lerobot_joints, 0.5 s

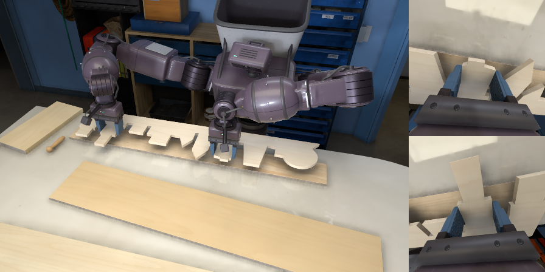R joints 133 118 -97 121 -75 91 -150, 535 -454 1049, 0 -1 -100, -1 -100 1, 58. L joints 145 46 -96 111 116 -74 88, 561 -39 1049, 0 0 -100, -1 -100 0, 57. Torso joints 120. Camera 1385 101 1746, -77 -19 -61, -24 97 0
{"right_j1.pos": 132.5, "right_j2.pos": 117.6, "right_j3.pos": -96.6, "right_j4.pos": 120.9, "right_j5.pos": -75.2, "right_j6.pos": 91.1, "right_j7.pos": -149.5, "right_grip.pos": 61, "left_j1.pos": 145.2, "left_j2.pos": 45.9, "left_j3.pos": -95.9, "left_j4.pos": 110.8, "left_j5.pos": 115.7, "left_j6.pos": -73.6, "left_j7.pos": 88.1, "left_grip.pos": 60, "t1.pos": 120.3}

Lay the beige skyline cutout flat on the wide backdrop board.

{"right_j1.pos": 132.7, "right_j2.pos": 117.4, "right_j3.pos": -95.4, "right_j4.pos": 120.4, "right_j5.pos": -74.3, "right_j6.pos": 92.8, "right_j7.pos": -149.5, "right_grip.pos": 51, "left_j1.pos": 145.7, "left_j2.pos": 46.2, "left_j3.pos": -95.2, "left_j4.pos": 110.4, "left_j5.pos": 116.7, "left_j6.pos": -74.6, "left_j7.pos": 87.7, "left_grip.pos": 50, "t1.pos": 120.4}
